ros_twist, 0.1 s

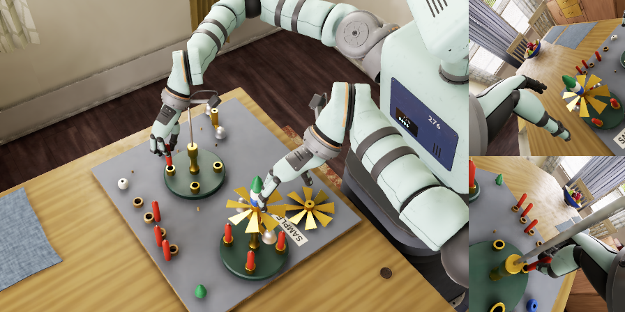R 562 -313 112, 0 0 -100, 94 34 0, 6, tips 13 28 104, 20 45 106, 5 48 105. L 467 16 273, 0 0 -100, -100 0 0, 81, tips 13 10 103, 18 -89 104, 3 -90 105. Camera 826 470 1049, -32 -56 -76, -87 49 0

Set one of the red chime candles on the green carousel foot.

right_twist: {linear: {x: -0.001, y: 0.006, z: -0.019}, angular: {x: 0.05, y: -0.02, z: 0.00}}
right_gripper: {position: 0.000}
right_thumb: {thumb_x: 0.000, thumb_y: 0.000, thumb_z: 0.000}
right_index: {index_x: 0.000, index_y: 0.000, index_z: 0.000}
right_middle: {middle_x: 0.000, middle_y: 0.000, middle_z: 0.000}
left_twist: {linear: {x: 0.000, y: 0.000, z: 0.000}, angular: {x: 0.00, y: 0.00, z: 0.00}}
left_gripper: {position: 0.081}
left_thumb: {thumb_x: 0.000, thumb_y: 0.000, thumb_z: 0.000}
left_index: {index_x: 0.000, index_y: 0.000, index_z: 0.000}
left_middle: {middle_x: 0.000, middle_y: 0.000, middle_z: 0.000}
